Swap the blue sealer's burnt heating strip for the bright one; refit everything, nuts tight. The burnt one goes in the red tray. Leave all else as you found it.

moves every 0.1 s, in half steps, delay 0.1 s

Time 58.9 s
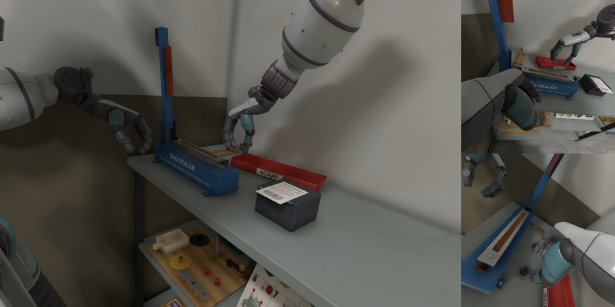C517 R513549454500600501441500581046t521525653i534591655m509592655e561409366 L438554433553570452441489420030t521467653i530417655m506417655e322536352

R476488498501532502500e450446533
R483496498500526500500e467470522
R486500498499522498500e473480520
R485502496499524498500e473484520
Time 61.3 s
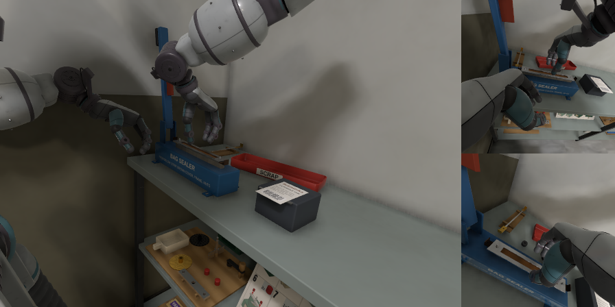C517 R482550451501600501575499566046t521525653i534592655m509592655e550441387 L438554433553570452441489420030t521467653i530417655m506417655e322536352

R499510498e503522498
R499506498502500499500
R500500500
hold
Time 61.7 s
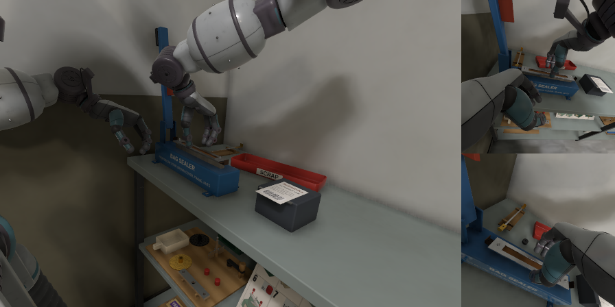C517 R481551451501600502575498566046t521525653i534591655m509592655e551444387 L438554433553570452441489420030t521467653i530417655m506417655e322536352

hold
hold
hold
R501504502e504514495
R502510503e508528491
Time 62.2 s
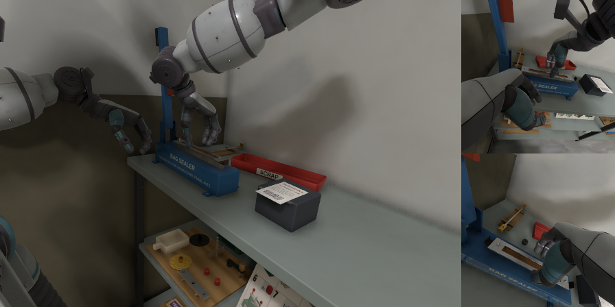C517 R481551451502600502575498566046t521525653i534592655m509592655e551445386 L438554433553570452441489420030t521467653i530417655m506417655e322536352

R502520503e510540490
R501524502e508546491
R500522500e508544491
R500516500e506536491
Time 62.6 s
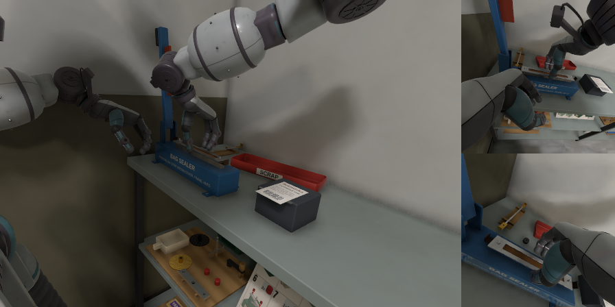C517 R482556451501600501575498566046t521525653i534592655m509592655e553453384 L438554433553570452441489420030t521467653i530417655m506417655e322536352

R498510501e505522494
hold
hold
hold
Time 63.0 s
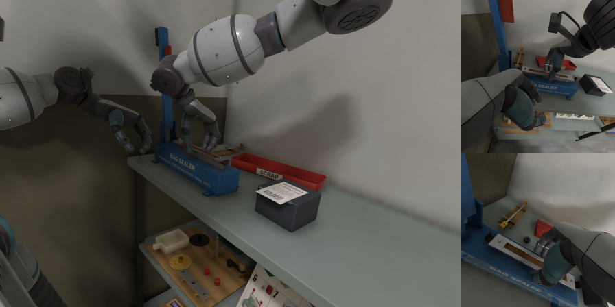C517 R482557451501600502575498566046t521525653i534592655m509592655e553456384 L438554433553570452441489420030t521467653i530417655m506417655e322536352

Rt500505500i500496500m500496500
Rt500507500i500494500m500494500
Ri500494500
Rt500499500i500494500m500494500
Rt500499500i500494500m500494500
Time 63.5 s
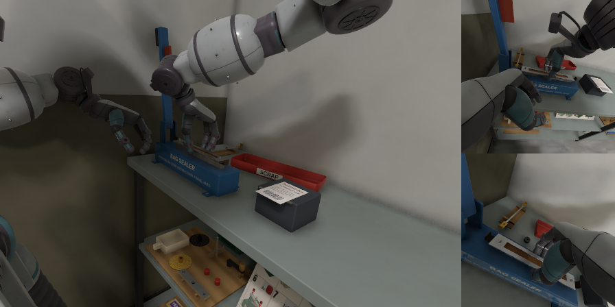C517 R482557451501600502575498566036t521529654i534585655m509585655e553456384 L438554433553570452441489420030t521467653i530417655m506417655e322536352

Ri500494500m500494500
Ri500494500m500499500
Rt500505499i499499499m500499499
Rt501510498i499498499m499497498
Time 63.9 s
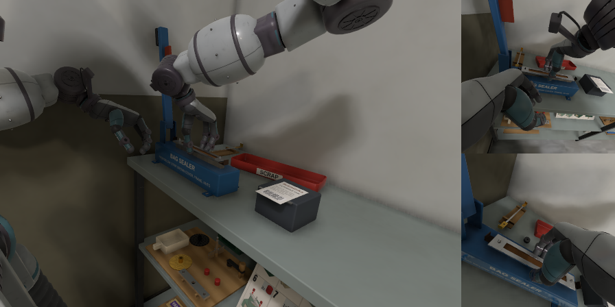C517 R482557451501600502575498566033t521528653i534581655m509582655e553456384 L438554433553570452441489420030t521467653i530417655m506417655e322536352

Rt501514497i499496498m499494498
Ri499494498
hold
Rm500494498
Rt501512498
R500496500
R500492500
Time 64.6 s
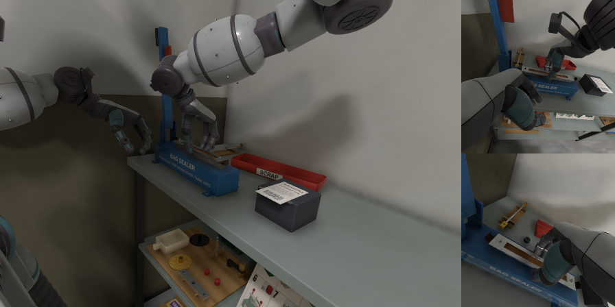C517 R482557451501600502575498566031t521529653i533581654m509581654e553456384 L438554433553570452441489420030t521467653i530417655m506417655e322536352

R500488500
R502486499
R500490500
R500494500
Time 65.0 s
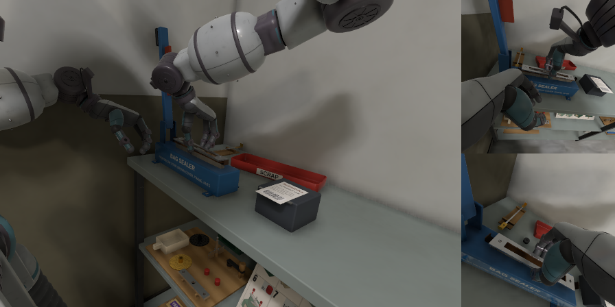C517 R482555451501600502575498566031t521529653i533581654m509581654e554455383 L438554433553570452441489420030t521467653i530417655m506417655e322536352

hold
hold
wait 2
R500496500
R500492500
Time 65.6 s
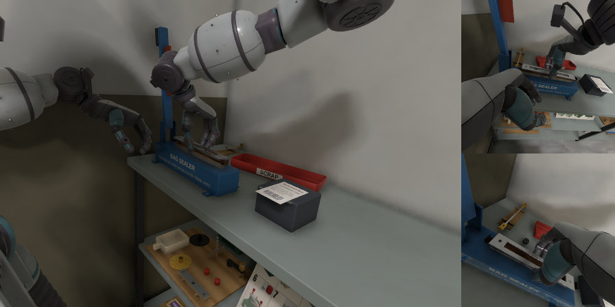C517 R482554451501600502575498566031t521529653i533581654m509581654e554455383 L438554433553570452441489420030t521467653i530417655m506417655e322536352

R500482500
R503476498
R520472493
R540476487e530470470
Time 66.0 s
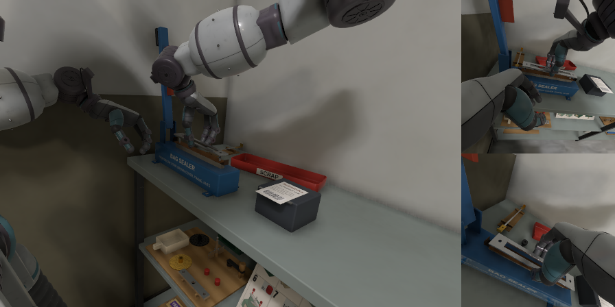C517 R484549450502600502575498566031t521529653i533581654m509581654e555452382 L438554433553570452441489420030t521467653i530417655m506417655e322536352

R568482477e549468448
R592490469501500502500e561472429
R607498462e569478413
R609500462e567478407
